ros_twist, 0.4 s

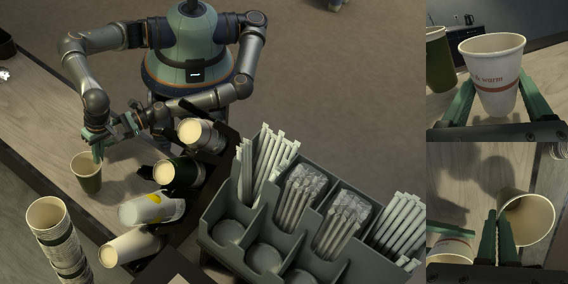R 545 -356 1197, 7 -12 -99, 60 -79 14, 3. L 429 -369 1148, 29 -95 -14, -96 -29 -1, 56. Camera 1353 -217 2258, -61 16 -78, 18 98 6

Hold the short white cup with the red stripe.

right_twist: {linear: {x: 0.007, y: 0.001, z: -0.048}, angular: {x: 0.02, y: 0.02, z: 0.00}}
right_gripper: {position: 0.000}
left_twist: {linear: {x: 0.000, y: 0.000, z: 0.000}, angular: {x: 0.00, y: 0.00, z: 0.00}}
left_gripper: {position: 0.055}
